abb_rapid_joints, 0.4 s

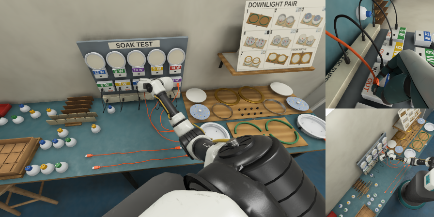R joints 24 18 85 36 -51 -85, 644 -336 156, 69 -37 -62, 48 88 1, 0, tips 16 37 124, 16 60 125, 7 45 63, -10 43 56, -22 42 51. Torso joints 438. Base. Head -36 50. Camera 53 -49 717, 52 -38 -76, -59 -81 0
MoveAbsJ [24.4,17.5,84.6,36.1,-50.9,-85.3], vmax, fine, tool0;
g_MoveTo 0.0;
Set_thumb [16.1,37.5,123.7];
Set_index [15.7,59.9,124.9];
Set_middle [6.9,44.6,63.0];
Set_ring [-9.9,42.9,56.2];
Set_little [-21.9,41.7,51.0];
Set_torso [438.3];
Set_base [0.0,0.0,0.0];
Set_head [-36.0,49.7];

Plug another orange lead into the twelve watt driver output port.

MoveAbsJ [25.9,17.7,82.2,36.6,-50.4,-86.4], vmax, fine, tool0;
Set_thumb [18.1,66.3,109.7];
Set_index [21.6,30.9,110.9];
Set_middle [6.9,44.7,63.4];
Set_ring [-9.9,42.9,55.3];
Set_little [-21.5,41.7,51.0];
Set_base [0.2,-0.1,0.0];
